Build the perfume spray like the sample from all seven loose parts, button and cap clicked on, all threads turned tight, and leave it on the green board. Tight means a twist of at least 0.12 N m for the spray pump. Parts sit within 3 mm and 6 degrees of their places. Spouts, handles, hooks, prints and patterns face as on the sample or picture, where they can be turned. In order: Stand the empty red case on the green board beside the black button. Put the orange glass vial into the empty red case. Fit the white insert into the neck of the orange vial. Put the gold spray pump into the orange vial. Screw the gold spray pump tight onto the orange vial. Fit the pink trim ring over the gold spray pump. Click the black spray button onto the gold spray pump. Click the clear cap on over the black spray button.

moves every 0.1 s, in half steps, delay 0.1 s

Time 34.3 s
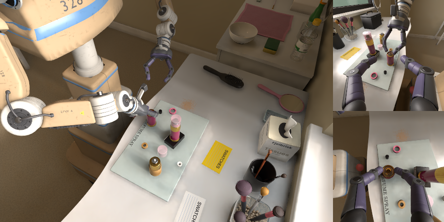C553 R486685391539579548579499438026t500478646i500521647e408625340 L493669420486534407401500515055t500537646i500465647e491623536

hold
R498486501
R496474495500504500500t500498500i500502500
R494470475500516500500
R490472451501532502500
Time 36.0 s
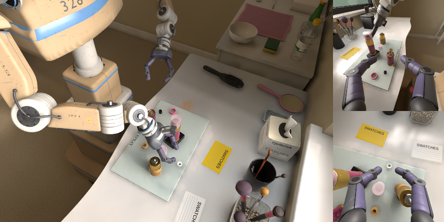C553 R512691343553583482467501406030t500476646i500523647e416626347 L493669420486534407401500515055t500537646i500465647e491623536

R516548499496530501500e540506552
R505532503497518499500
R501514502
hold
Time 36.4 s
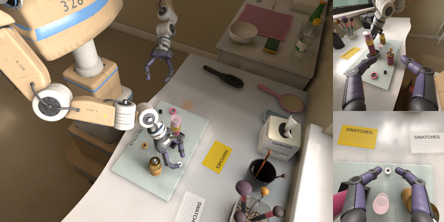C553 R514699343549583474453500412030t500476646i500523647e421627354 L493669420486534407401500515055t500537646i500465647e491623536

hold
hold
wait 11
R496504499
R496514499
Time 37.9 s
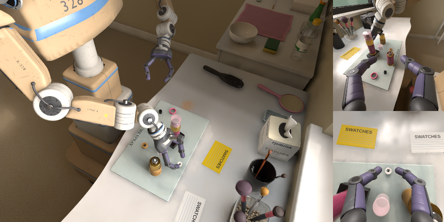C553 R515699343550583474453500412030t500476646i500523647e421627354 L493669420486534407401500515055t500537646i500465647e491623536

R497520499
R497518499t500504500i500496500
R498516501t500504499i500495499
R496512501t500503500i500496500
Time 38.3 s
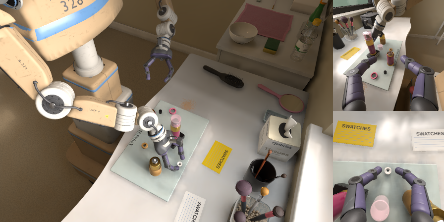C553 R514703343549583474453500412027t500478646i500522647e423627356 L493669420486534407401500515055t500537646i500465647e491623536

R498506501t500504499i500494499
Rt500499500i500501500
Rt500504499i500494498
Rt500503501i500496501
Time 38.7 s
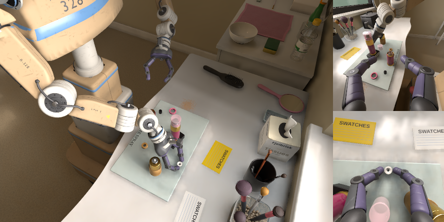C553 R515705343550583474453500412021t500481645i500518646e424627357 L493669420486534407401500515055t500537646i500465647e491623536

Ri500497501
Rt500499501i500501501
R496498499t500503498i500494497
Rt500508496i500487494
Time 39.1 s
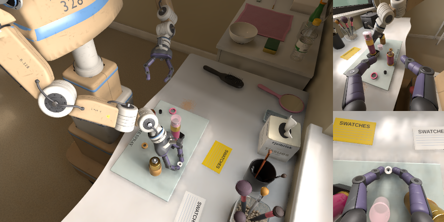C553 R515705343550583474453500412018t500482647i500516647e424627357 L493669420486534407401500515055t500537646i500465647e491623536

Rt500511495i500485493
R498494501
R498484501t500511496i500485494
R498468501
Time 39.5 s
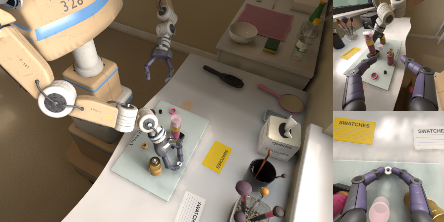C553 R514705343549583474453500412013t500484645i500514645e423627356 L493669420486534407401500515055t500537646i500465647e491623536

R498444501
R496426501500498500500
R480434504501490502500e471500470
R465450509500478500500
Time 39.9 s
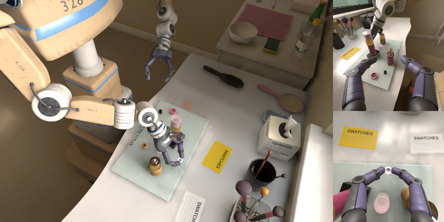C553 R514693344550583474454500411013t500484645i500514645e418628351 L493669420486534407401500515055t500537646i500465647e491623536

R451466516500470500500
R440476524500464500500
R440482530500462500500
R442484536500462500500
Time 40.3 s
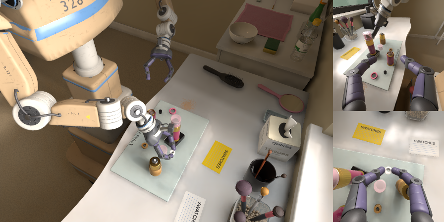C553 R504687347554583485474499403013t500484645i500514645e405630346 L493669420486534407401500515055t500537646i500465647e491623536

R446484541503460501500e460498480
R450486546503460501500e470494480
R456486550501460502500
R459486554501462502500
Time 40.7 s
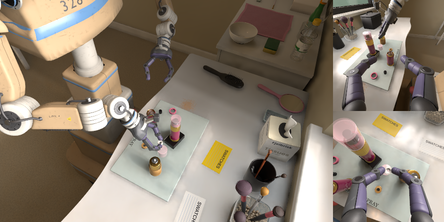C553 R494684357556583500501500400013t500484645i500514645e397630343 L493669420486534407401500515055t500537646i500465647e491623536

R464488558503462501500
R471488560502462499500
R476490563502462499500
R481490563501462502500
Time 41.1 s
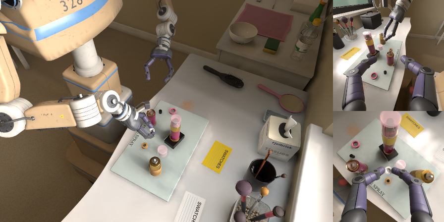C553 R487681369554583515528499404013t500484645i500514645e396630342 L493669420486534407401500515055t500537646i500465647e491623536

R488490565501462502500
R493490568500460500500
R498494566500462500500 L498498501
R502496563503464501500
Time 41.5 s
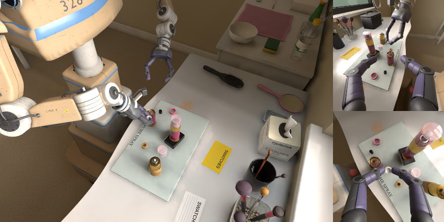C553 R485680382548583529553499415013t500484645i500514645e402629343 L493669420486534407401500515055t500537646i500465647e491623536

R504500545503474501500
R503506528500484500500
R500506513500492500500
hold
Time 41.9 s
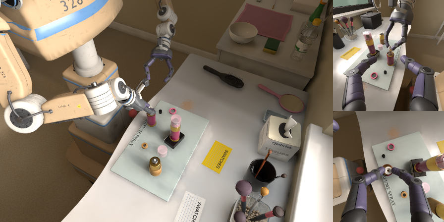C553 R486681391542583537566500425013t500484645i500514645e407629345 L493669420486534407401500515055t500537646i500465647e491623536

hold
hold
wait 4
R499504503
R501510502
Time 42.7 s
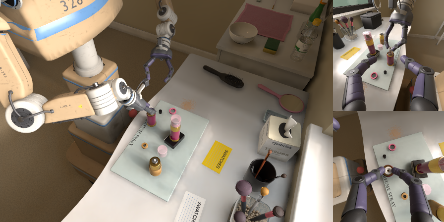C553 R486681391542583537567500425013t500484645i500514645e407629345 L493669420486534407401500515055t500537646i500465647e491623536

R501514502
R498512501
R496506501
hold
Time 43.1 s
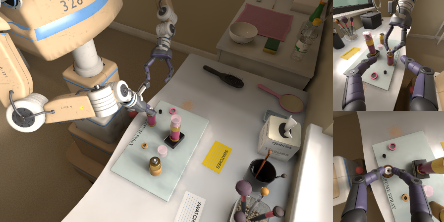C553 R486684391541583537567500425013t500484645i500514645e406630346 L493669420486534407401500515055t500537646i500465647e491623536

hold
Rt500521490i500471485
Rt500534478i500454466
Rt500540471i500448454
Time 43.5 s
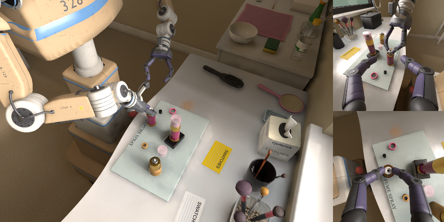C553 R486684391542583537567500425012t500485645i500514645e406630346 L493669420486534407401500515055t500537646i500465647e491623536

Rt500540471
R498500501i500448453
R498504501
R496506501t500538472
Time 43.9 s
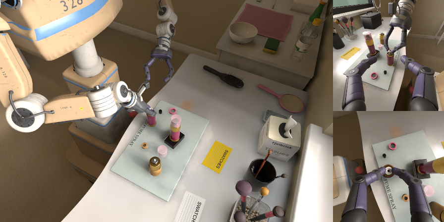C553 R486685391542583537567500425011t500486644i500514645e406630346 L493669420486534407401500515055t500537646i500465647e491623536

R496508501
R497508499
R497510499
R498510501
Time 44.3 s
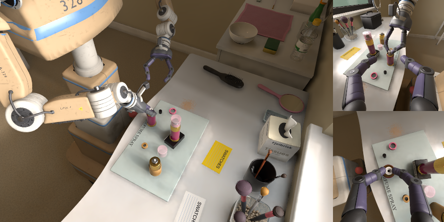C553 R486686391542583537567500425011t500487644i500514645e405630346 L493669420486534407401500515055t500537646i500465647e491623536

R496510501
R496514499
R496516499
hold
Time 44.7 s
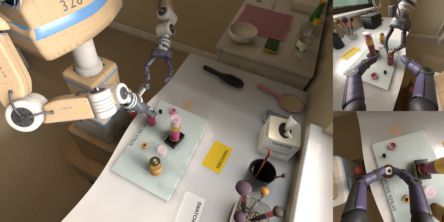C553 R486686392542582538566500425011t500487643i500514645e405630347 L493669420486534407401500515055t500537646i500465647e491623536

hold
hold
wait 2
R496508499 L496506495
R497502499t500530481i500455468 L494518487
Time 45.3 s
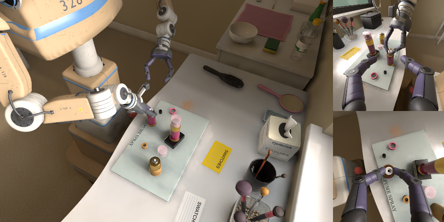C553 R486686392542582538567500425011t500487643i500514644e405630346 L493669420486534407401500515055t500537646i500465647e491623535

R498498501t500511495i500482493 L492540475
R498496501t500499500i500500501 L489558466
R498496501t500497500i500503500 L486570456
R498496501t500497500i500504500 L485576454
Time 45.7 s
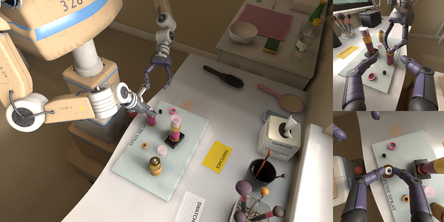C553 R486685391542583537566500425014t500484644i500515646e406630346 L491679414485534407401500516055t500537646i500465647e488629526

L486572456502500499500
R498492501t500499500 L487566460
R498480501 L490548470
R497468499500496500500t500493501i500507501 L492530482
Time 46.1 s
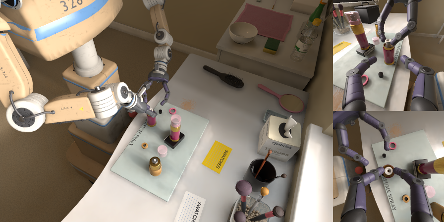C553 R486685391542583537567500425020t500482644i500518645e406630346 L489693405485534407401500516055t500537646i500465647e485634512

R492466490497474503500t500486502i500514501e537468471 L497512492
R487472481494448506500t500486502e562440450
R483480468490426508500e581412438
R478488459487416506500e588398448
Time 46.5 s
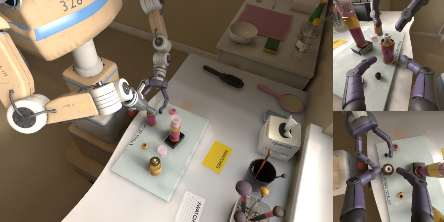C553 R485679389530585543582500443044t500469646i500530646e416620338 L488696403485534407401500516055t500537646i500465647e484635510

R478490452487410506500i500502500e594388467
R482490451487410504500t500499500e596388491
R486490452485412501500e593396514
R489492453485412499500e587402533
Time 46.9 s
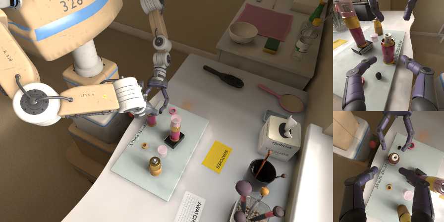C553 R480678380500590545600500502049t500467646i500532646e434598334 L488696403485534407401500516055t500537646i500465647e484635510

R491492453486410496500e581412547
R494494451485410494500e567432558
R494496451487412492500e552450555
R497496453489412491500e540464552
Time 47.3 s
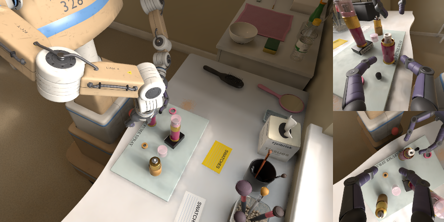C553 R479677369479594528579499561049t500467646i500532646e447584343 L488696404485534407401500516055t500537646i500465647e484635510

R499496452490410489500e530474539
R502498455492410488500
R505498456494412487500
R508498455496410487500
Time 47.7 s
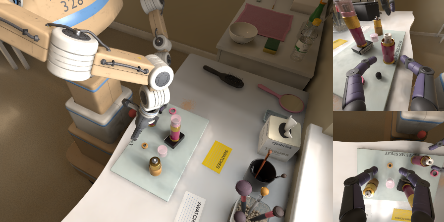C553 R479677359476597508528499596049t500467646i500532646e451578348 L488696404485534407401500516055t500537646i500465647e484635510

R513498456499412485500
R513500458501412485500e489494478
R515500457504414486500e484506471
R520502458506412487500e483504474
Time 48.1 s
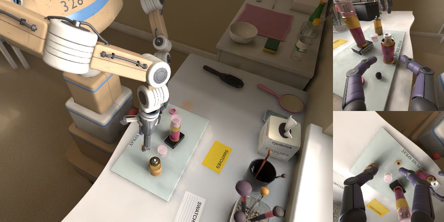C553 R483677350485599495466500594049t500467646i500532646e449576344 L488696404485534407401500516055t500537646i500465647e484635510

R524502458509412489500e487502479
R527500462511412488500e489506478
R526502464511414490500e491512484
R526504470510424492500e497516499
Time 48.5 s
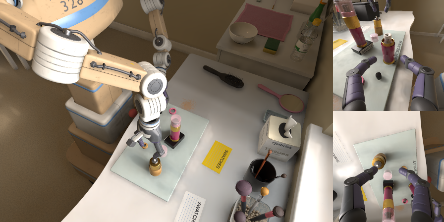C553 R489678341496600496418499557049t500467646i500532646e446576339 L488696403485534407401500516055t500537646i500465647e484635510

R518508479507444496500e501520508
R510510491503466497500e503522509
R501506497
hold
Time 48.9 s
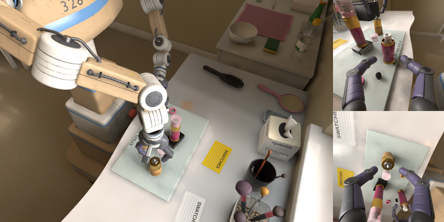C553 R492680337500600500403500525049t500467646i500532646e446580340 L488696403485534407401500516055t500537646i500465647e484635510

R497498503500500500500
hold
hold
R498496501
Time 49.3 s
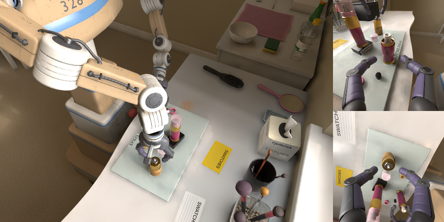C553 R493680337500600500403500524049t500467646i500532646e446580340 L488696403485534407401500516055t500537646i500465647e484635510

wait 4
L499498503
R495496504
hold
L501496502
hold
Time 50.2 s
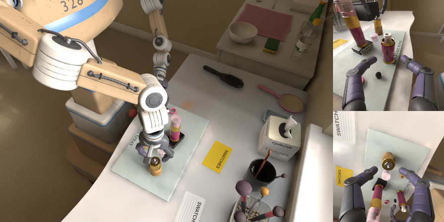C553 R492680337500600500403500524049t500467646i500532646e446580340 L488696404485534407401500516055t500537646i500465647e484635511

hold
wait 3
R496506501 L496500493
R496512501 L493504485
R496518501 L492506475
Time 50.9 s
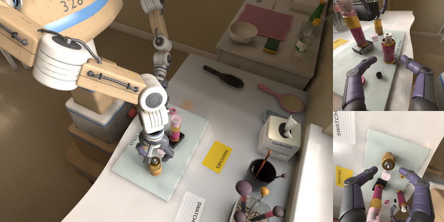C553 R492681337499600500403499524049t500467646i500532646e446581341 L488696403485534407401500516055t500537646i500465647e484635509

R498518501 L493508471
R498518501 L493508471
R496518501 L491508473t500495500i500505500
R496518501 L492506477
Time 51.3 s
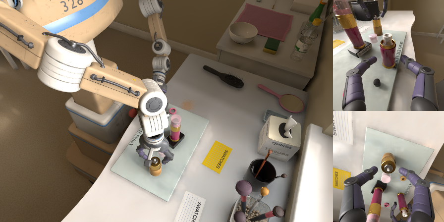C553 R492686337499600500403499524049t500467646i500532646e447584343 L487699397485534407401500516055t500537646i500465647e483636502

R497518503t500504500i500497500 L494504483t500495500i500505500
R499516503t500507499i500490499 L497502491t500495500i500505500
R498512501t500503500i500497500 Lt500495500i500505500
Rt500509498i500486497 Lt500495500i500505500
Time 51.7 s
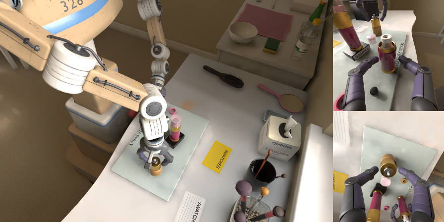C553 R492690337499600500403499524040t500471646i500528646e448588346 L486700394485534407401500516043t500530646i500470647e482636498

R496500501t500499501i500502501 Lt500495500i500505500
Ri500503501 Lt500495500i500505500
Rt500503500i500496500 Lt500495500i500505500
Rt500515495i500478493 Lt500495499i500508498
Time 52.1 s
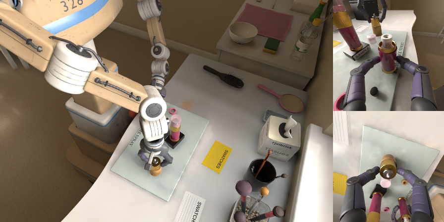C553 R492691337499600500403500524039t500471646i500527647e448588346 L486700394485534407401500516034t500525646i500474647e482636498

Rt500526490i500464484 Lt500485494i500523491
Rt500506499i500492498 Lt500475489i500537482
Rt500515495i500478492 Lt500473487i500540479
Rt500525490i500465483 Lt500473488
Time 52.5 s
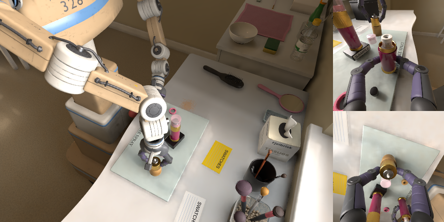C553 R492691337500600500403500524033t500474646i500524646e448588346 L486700394485534407401500516030t500523646i500476646e482636498

R497494503t500528488i500462481 Li500540480
R496482501
R496468501
R496454501
